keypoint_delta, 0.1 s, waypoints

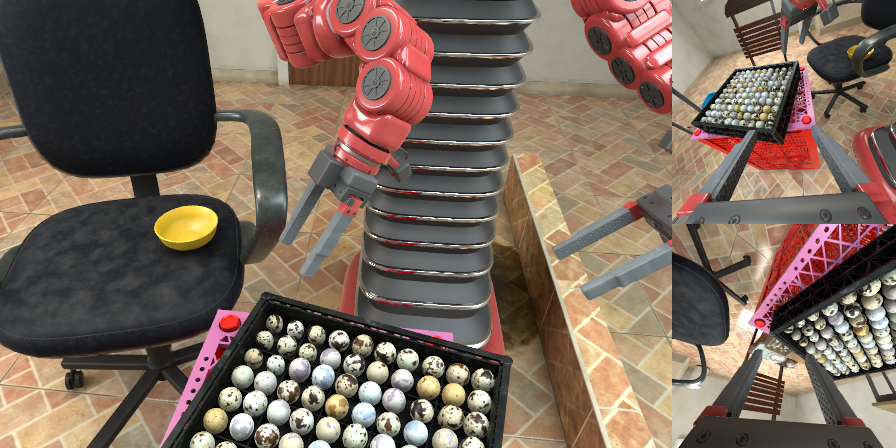R -49 437 512, -51 83 -25, 43 -1 -90, 62. L 289 417 456, -82 57 -9, 3 20 98, 80. Camera 1278, 0 61 79, 100 0 0

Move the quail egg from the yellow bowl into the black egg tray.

R500500500501501502500502501 L500499500501502500500502500
